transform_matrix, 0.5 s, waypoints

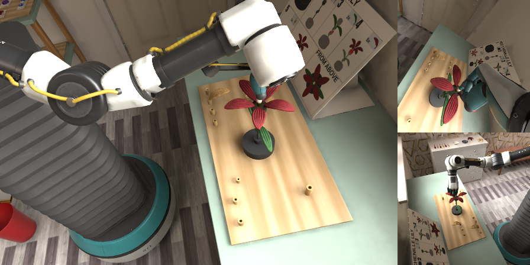R 504 -518 222, 0 0 -100, 65 76 0, 0, tips 21 44 80, 17 48 125, 6 43 74, -10 40 66, -22 39 60. Base. Camera 201 -842 712, 23 55 -80, 81 -57 -16
matrix: -0.756 0.654 0.004 0.504 0.654 0.756 0.001 -0.518 -0.002 0.003 -1.000 0.222; gripper: 0.000; thumb: 0.021 0.044 0.080; index: 0.017 0.048 0.125; middle: 0.006 0.043 0.074; ring: -0.010 0.040 0.066; little: -0.022 0.039 0.060
base: 0.000 0.000 0.000

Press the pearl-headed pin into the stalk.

matrix: -0.752 0.659 -0.004 0.500 0.659 0.752 -0.004 -0.519 0.001 -0.006 -1.000 0.221; index: 0.017 0.050 0.125
